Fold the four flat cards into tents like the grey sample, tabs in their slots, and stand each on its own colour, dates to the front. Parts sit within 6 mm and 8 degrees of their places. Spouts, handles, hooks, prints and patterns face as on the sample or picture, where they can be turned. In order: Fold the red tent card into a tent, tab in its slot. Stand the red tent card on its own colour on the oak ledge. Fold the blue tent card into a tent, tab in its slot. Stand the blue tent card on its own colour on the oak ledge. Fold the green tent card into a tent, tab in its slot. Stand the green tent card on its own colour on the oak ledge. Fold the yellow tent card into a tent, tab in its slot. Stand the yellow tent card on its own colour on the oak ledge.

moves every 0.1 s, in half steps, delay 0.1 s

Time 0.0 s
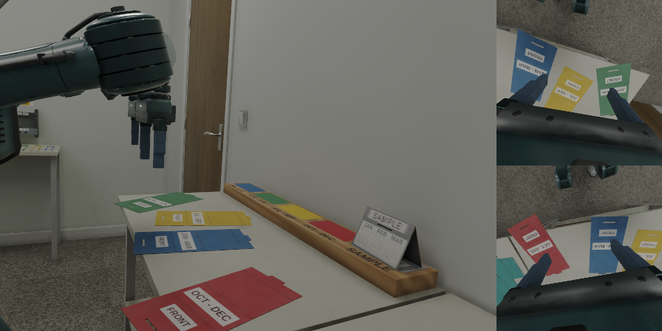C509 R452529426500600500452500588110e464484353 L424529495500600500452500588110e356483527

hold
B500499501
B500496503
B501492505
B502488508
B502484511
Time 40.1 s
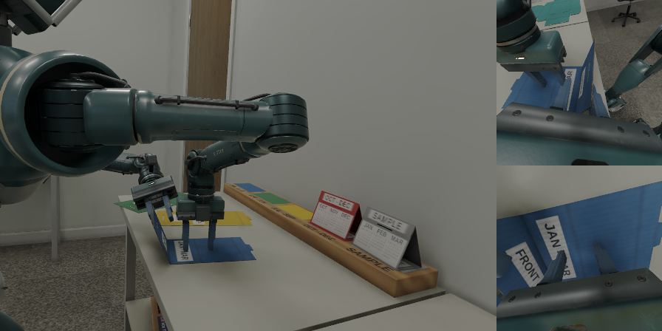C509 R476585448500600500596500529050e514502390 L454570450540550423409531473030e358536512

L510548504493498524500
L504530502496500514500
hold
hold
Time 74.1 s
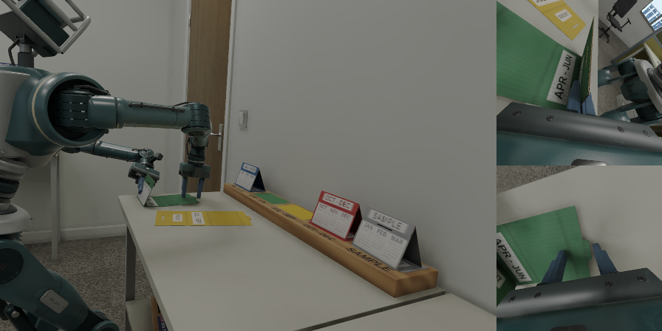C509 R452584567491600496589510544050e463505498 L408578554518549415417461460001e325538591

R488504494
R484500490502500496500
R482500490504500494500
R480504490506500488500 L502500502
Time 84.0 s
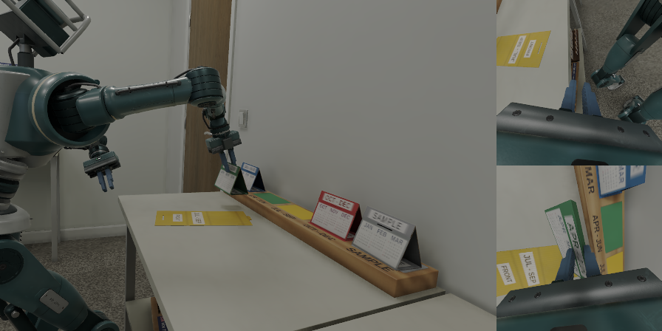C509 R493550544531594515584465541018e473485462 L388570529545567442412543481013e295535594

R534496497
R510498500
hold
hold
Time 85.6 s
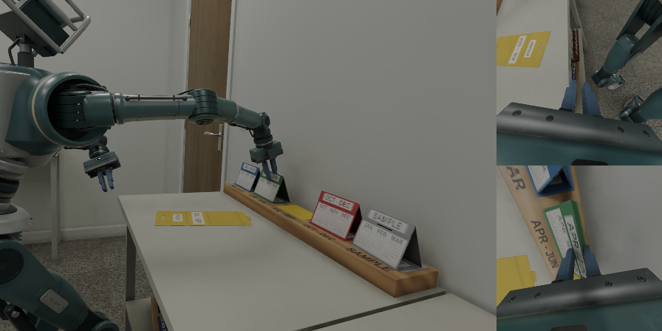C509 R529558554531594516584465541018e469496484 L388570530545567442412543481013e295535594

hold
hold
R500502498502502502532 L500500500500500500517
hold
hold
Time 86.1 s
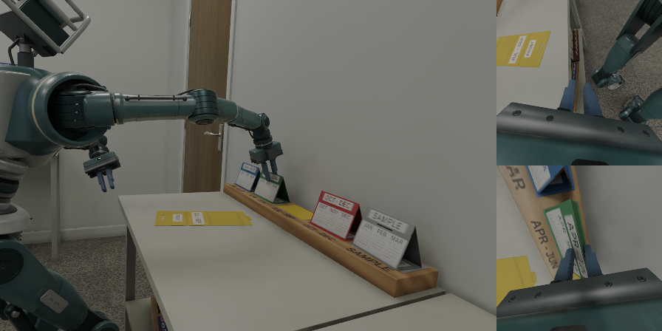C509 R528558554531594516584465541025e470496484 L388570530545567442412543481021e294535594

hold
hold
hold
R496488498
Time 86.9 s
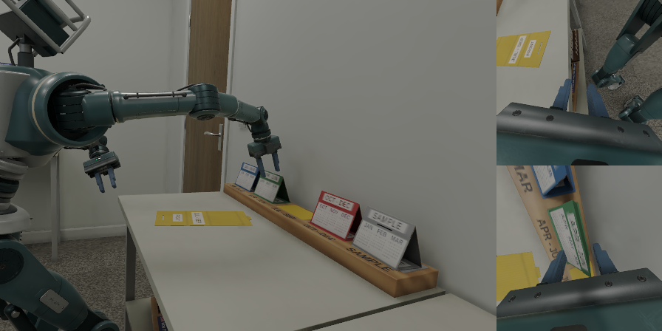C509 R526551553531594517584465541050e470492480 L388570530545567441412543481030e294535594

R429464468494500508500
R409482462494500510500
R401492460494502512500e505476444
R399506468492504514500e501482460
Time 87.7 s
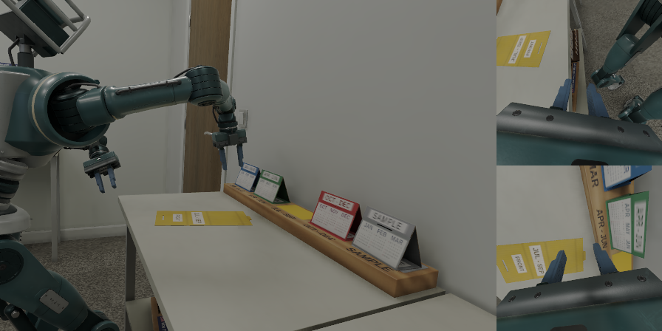C509 R489549542517598508591482538050e472483464 L387570530545567441412543481030e294535594

R410558508494516516500
R408556508494516516500
R410556508494514516500
R420550508496512514500
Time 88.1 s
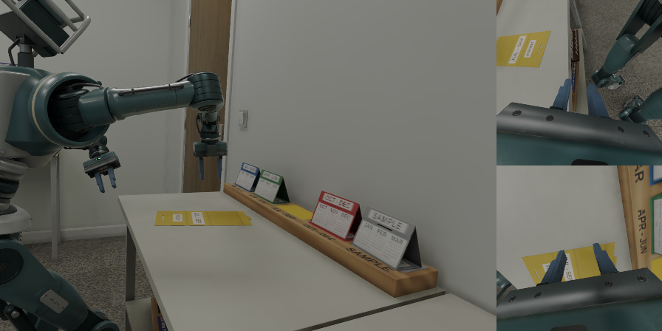C509 R468562544505600502596494527050e472487471 L387570530545567442412543481030e294535594

R434542508496510510500
R456526505498508508500
R480512502
hold
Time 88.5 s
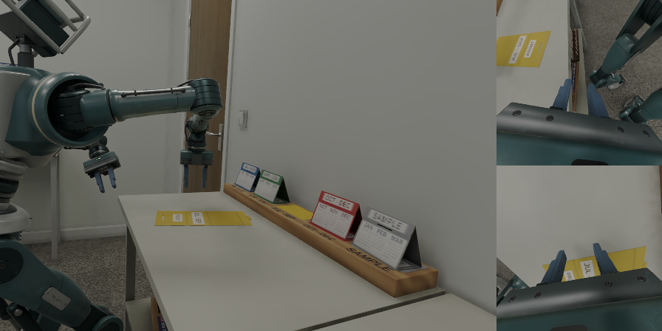C509 R458568545500600500598500522050e472490475 L387570530545567442412543481030e294535594

hold
hold
B499498500
B497493500
B494487500
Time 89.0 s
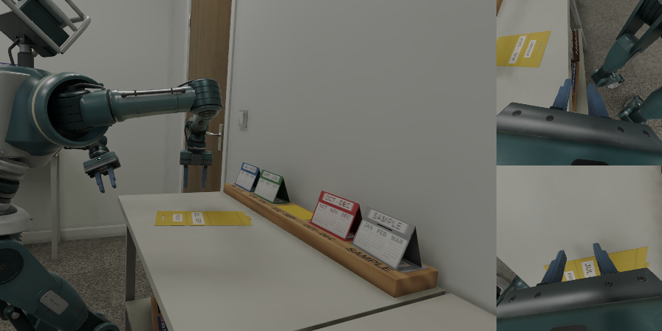C509 R458568545499600500598500522050e472490474 L388570530545567441412543481030e295535594

B490479500
B487473500
B485469500
B484467500
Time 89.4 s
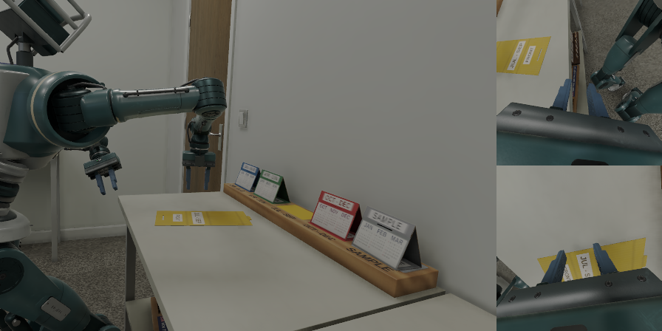C509 R462568537499600500598500522050e476490467 L392570522545567441412543481030e299535586

B483466500
B484466500
B485469499
B487473499
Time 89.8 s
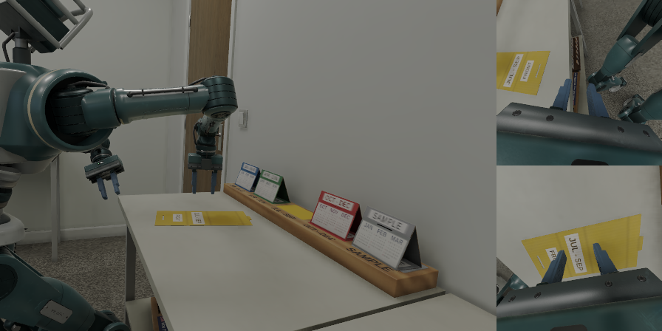C509 R470568523499600501598500522050e483490453 L399570508545567442412543481030e306535572

B490478500
B493485500
B496492500
hold
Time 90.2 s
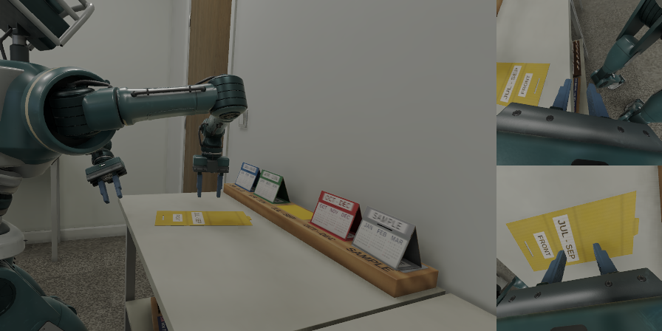C509 R475568514499600501598501522050e488490443 L404570498545567442412543481030e311535563

hold
hold
hold
R502504500 L500502500
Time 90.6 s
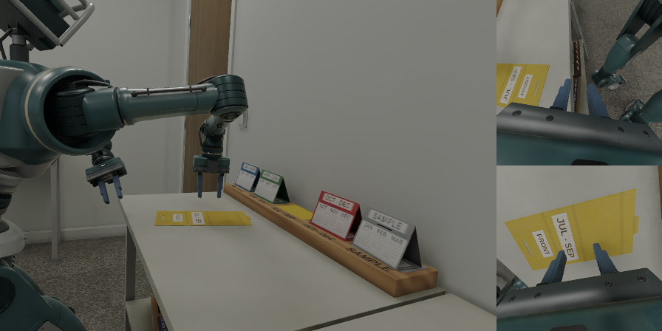C509 R475568513499600500598500522050e488490442 L404570498545567441412543481030e311535563

R512524504 L496510500
R522546509 L492520500
R532566513 L492516500
R534572513
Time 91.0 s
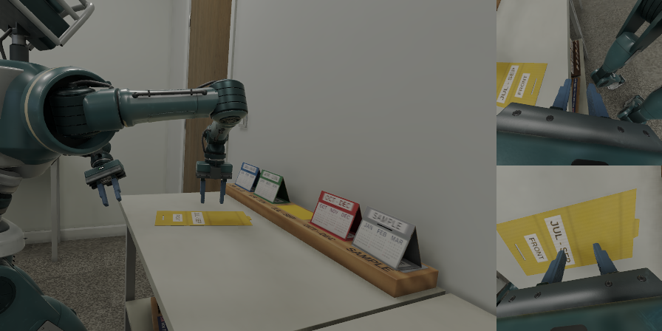C509 R478574514499600500598501522050e488492444 L403573498545567441412543481030e310536562

R524562507
R508544502500500498500 L500500500
R482522492
R462508481
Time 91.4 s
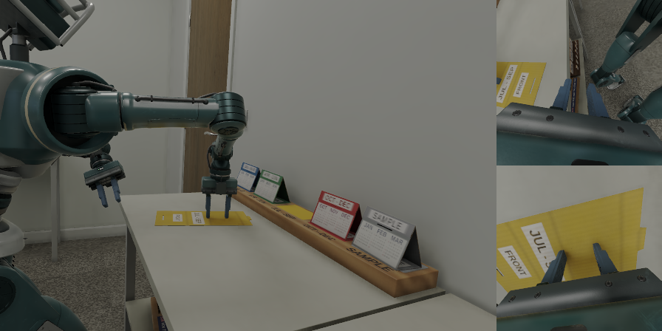C509 R482585515500600500598500522050e488499447 L403573498545567441412543481030e310536562

R447510473
R441510469e502492492
R441510467e502492492
R439510465e502496492
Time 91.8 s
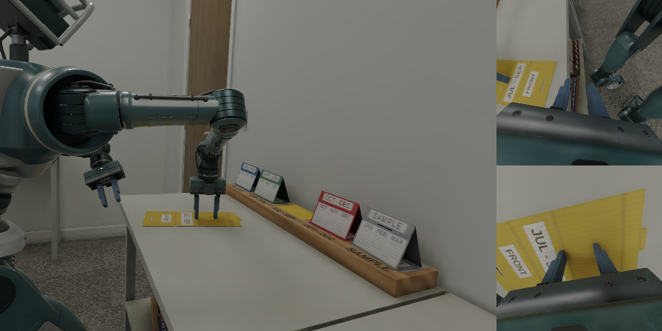C509 R472585511500600501598500522050e489498445 L403573498545567441412543481030e310536562

R439510465e500498498
R439510467
R439510465
R441512465
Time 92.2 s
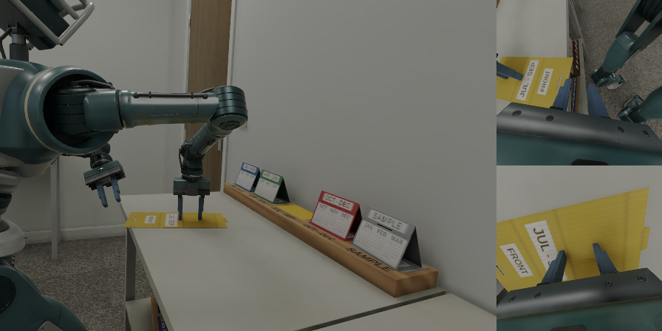C509 R459585504500600501598500522050e489496444 L403573498545567441412543481030e310536562

R443512467
R447512471
R466512479
hold
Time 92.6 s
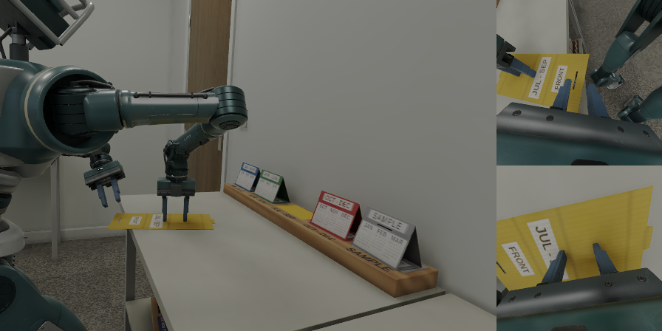C509 R450585500500600501598500522050e489496445 L403573498545567441412543481030e310536562

hold
hold
L502524502502500502500
L502548504504500502500
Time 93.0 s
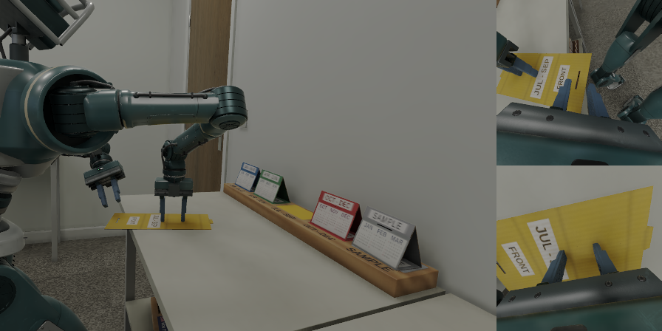C509 R449585500500600501598500522050e489496445 L403573498545567442412543481030e310536562

L506558506504502502500
L512550506504502502500
L518520506498502500500
L524484505490504498500
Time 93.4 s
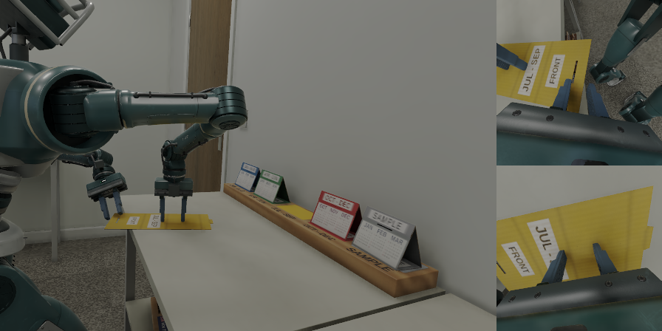C509 R449585500500600501598500522050e489496445 L405584499543570443411542483030e311540560

L526454507482508496500
L530438507476512495500
L542430509472514493500
L554434513472512495500
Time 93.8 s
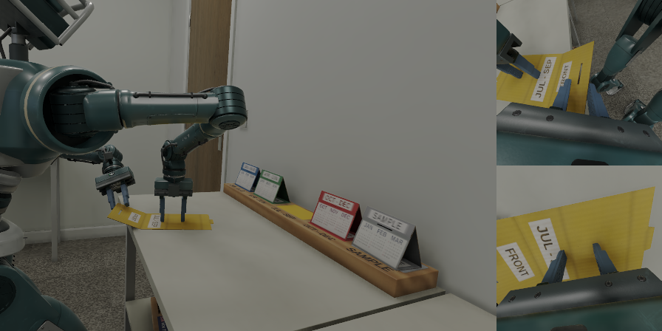C509 R449585500500600501598500522050e489496445 L410574500540560431410541483030e315540561

L564456515478508501500
L566484514484504510500
L552520511488502520500
L534546507493500526500
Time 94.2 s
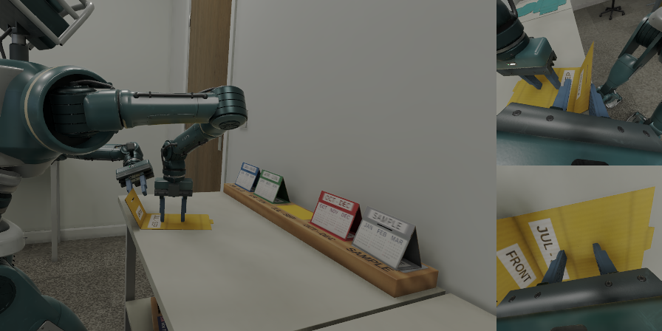C509 R449585500500600501598500522050e489496445 L423568503534550421408535483030e328541560

L518554504495500526500
L512546504497500522500
L506530502498500514500
hold
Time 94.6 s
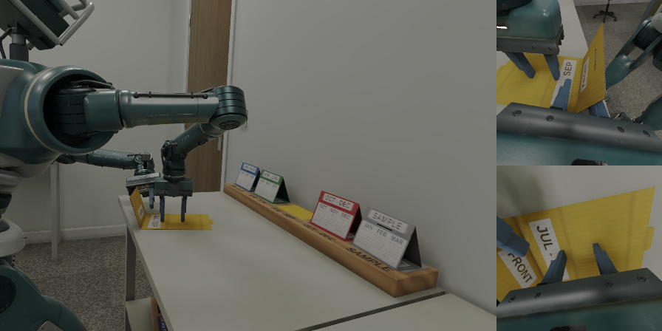C509 R449585500500600501598500522050e489496445 L426578504525552418403518482030e337543558

hold
hold
L500500500500500500470
hold
hold
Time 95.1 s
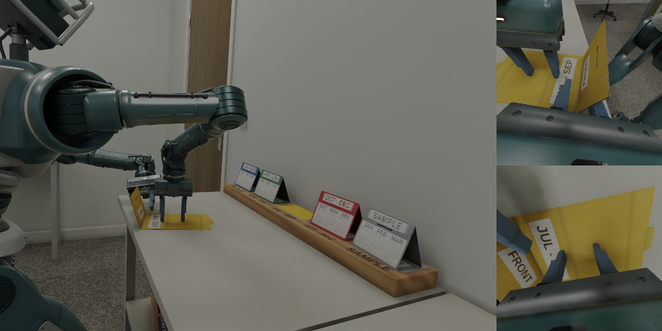C509 R449585500500600501598500522050e489496445 L426578504525552419403517482025e338543557

hold
hold
hold
hold
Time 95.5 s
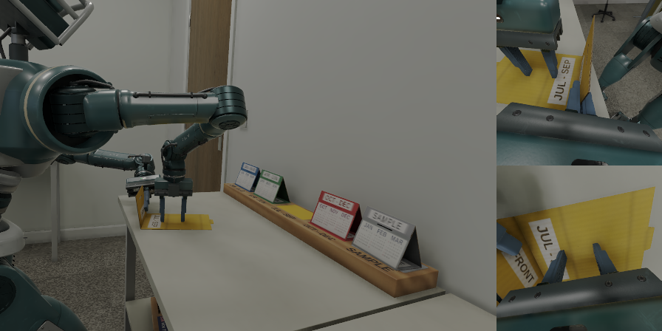C509 R449585500500600501598500522050e489496445 L426578503524553418403517483001e338543557

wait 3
R496504496
R496490496
R500482498 L508500502498494500500
R510484506500496500500 L506500500498492506500
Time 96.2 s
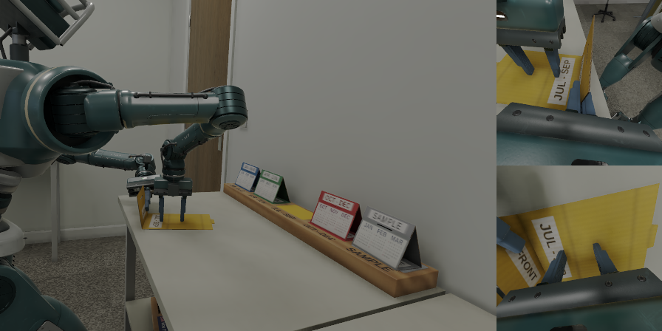C509 R449584499500600500598500522050e489496445 L426578504524552418403517482001e338543557

R516494512500490500500 L506500500496488512500
R524500519500486500500e498494504 L510500500494486516500
R529500523500484500500e496494508 L512502500492484520500
R529500525500484500500 L514502500492482520500e506490504
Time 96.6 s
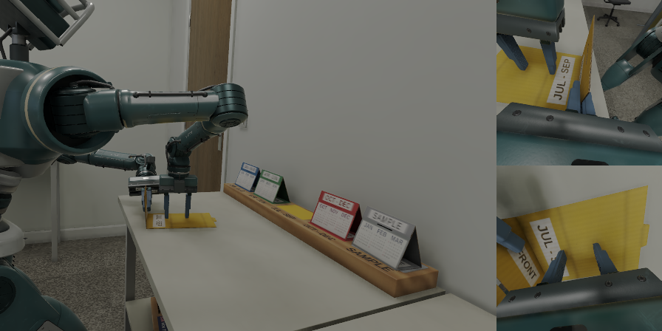C509 R453582502500600500596500529050e489495444 L428578504527552419404507473001e339543557

R529500525500484500500 L512502500494480520500e504490504
R529500523500484500500 L512502500494480520500e504494502
R526500521500484500500 L510502500494484518500e506496502
R520500516500488500500 L510502500494488514500
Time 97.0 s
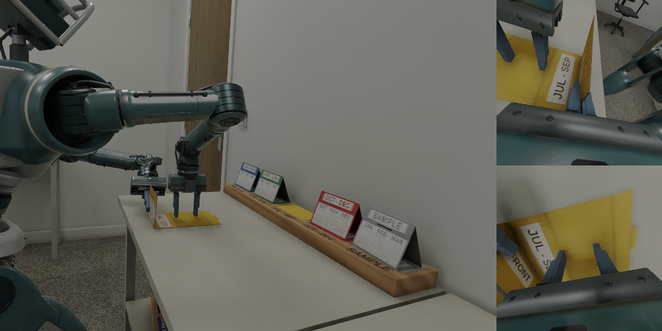C509 R459582507499600500592500540050e488494446 L431578503530553420409492460001e340541558

R514508512500492498500 L508496500492492516500
R508522506 L508484502489496524500
R504524502 L510474504485498530500
R502514500 L512470504483500532500
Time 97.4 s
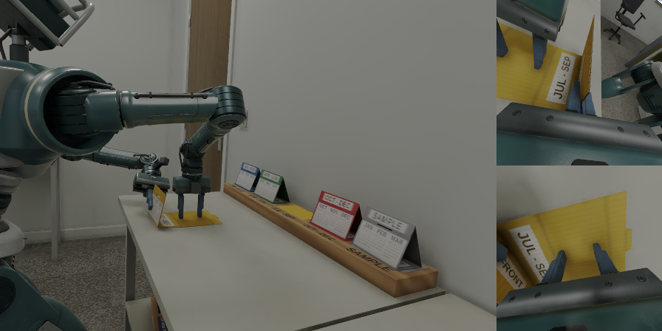C509 R461585509500600500589500545051e488496448 L433575504525551418414473457001e345539558

L510476504487500526500
R502508500 L504488502
L500496498498500504500
hold
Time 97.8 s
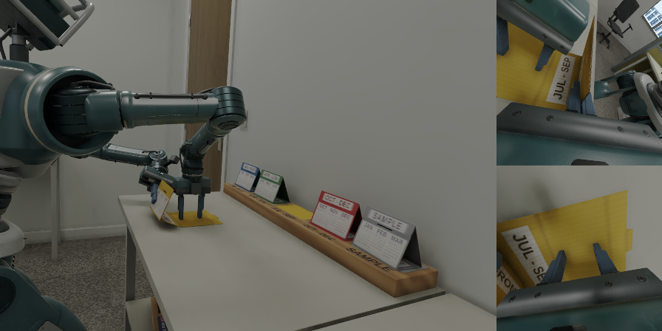C509 R461585509500600500589500545051e488496448 L434572505519549415418460459001e349537557

L498500498
R504506502
R516496508500500502500 L496508498
R532486515 L496516498
R549486525498500506500 L496524498
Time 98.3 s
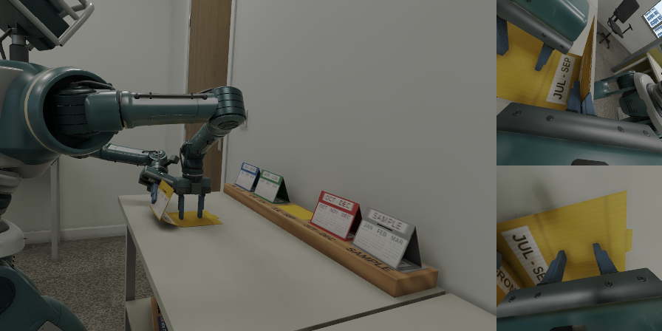C509 R462585510500600499589501545050e488496448 L434573504519549415418460459001e349537557

R557492531496500510500 L496526498
R559500531496500510500 L496522498
R551500527496500508500 L496518498
R530504517 L498510498
